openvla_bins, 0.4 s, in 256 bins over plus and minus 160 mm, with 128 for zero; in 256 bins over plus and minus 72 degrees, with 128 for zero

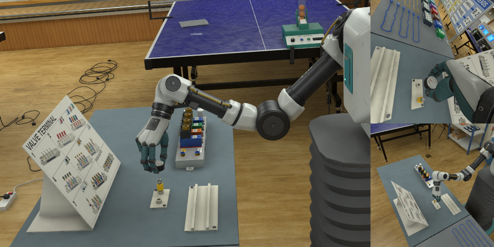R -80 121 1567, 7 93 36, -54 34 -77, 32, tips 15 24 124, 23 71 125, 6 71 125, -10 41 58, -21 40 53. Base. Camera 795, -9 -93 -36

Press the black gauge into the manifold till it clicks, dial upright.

159 81 180 128 128 128 45 128 128 128 128 128 128 128 128 128 128 128 127 128 129 127 128 128 128
